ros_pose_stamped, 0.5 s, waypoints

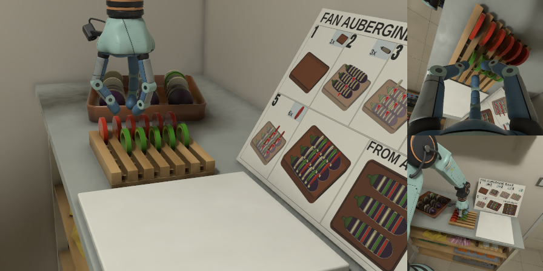R 437 -122 100, 0 0 -100, 100 3 0, 26, tips 0 -21 147, 18 10 146, -18 11 147. Base. Camera 246 -970 346, 34 88 -33, 93 -36 2
pose: {position: {x: 0.4365, y: -0.1224, z: 0.1002}, orientation: {x: -0.697, y: -0.717, z: -0.003, w: 0.000}}
gripper: {position: 0.0257}
thumb: {thumb_x: 0.0000, thumb_y: -0.0210, thumb_z: 0.1467}
index: {index_x: 0.0181, index_y: 0.0101, index_z: 0.1464}
middle: {middle_x: -0.0178, middle_y: 0.0109, middle_z: 0.1465}
base: {forward: 0.0000, left: 0.0000, turn_left: 0.000}

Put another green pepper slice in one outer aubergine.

pose: {position: {x: 0.4318, y: -0.1313, z: 0.0959}, orientation: {x: -0.702, y: -0.712, z: -0.002, w: -0.002}}
gripper: {position: 0.0265}
index: {index_x: 0.0184, index_y: 0.0102, index_z: 0.1466}
middle: {middle_x: -0.0181, middle_y: 0.0110, middle_z: 0.1467}
base: {forward: -0.0003, left: 0.0002, turn_left: 0.000}
